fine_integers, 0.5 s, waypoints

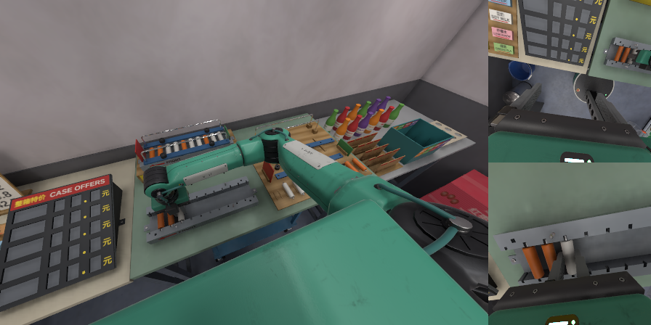R 454 104 876, 0 0 -100, -1 -100 0, 20. L 352 414 1173, 0 0 -100, 0 -100 0, 110. Base. Head -22 50. Camera 126 -26 1475, 59 -24 -77, -37 -93 0
45433,10414,87561,31398,-158,41,2047,35206,41383,117279,31394,13,-26,11000,0,0,0,-3841,8713

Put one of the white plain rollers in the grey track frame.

45427,10395,87244,31396,-148,41,1150,35194,41369,117287,31404,14,-8,11000,-2,-10,0,-3829,8714
